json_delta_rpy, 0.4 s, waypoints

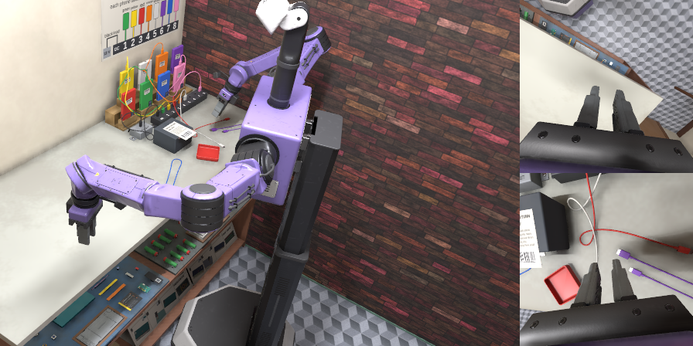R 311 -510 107, 32 10 -94, -20 -96 -17, 21. L 450 420 200, 0 0 -100, 0 100 0, 24. Base. Camera 5 1332 1215, 3 -80 -59, -97 -17 18

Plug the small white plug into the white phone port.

{"right": {"position": {"x": -39.9, "y": 67.0, "z": -39.8}, "rotation": {"roll": -3.5, "pitch": 28.0, "yaw": -9.8}}, "left": {"position": {"x": 0.4, "y": -0.3, "z": 0.0}}}
